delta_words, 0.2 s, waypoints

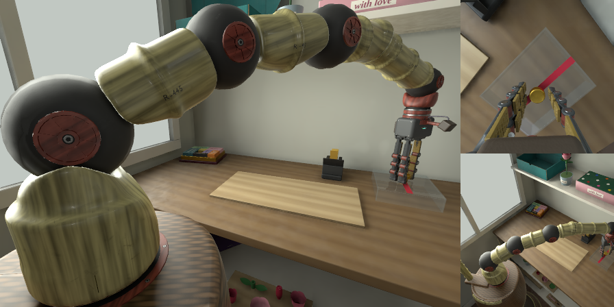R 548 264 653, 1 100 0, 94 -1 34, 43. Base. Camera 330, -1 27 96, 100 2 0

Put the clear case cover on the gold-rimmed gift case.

R right 0 close 19 B500500500
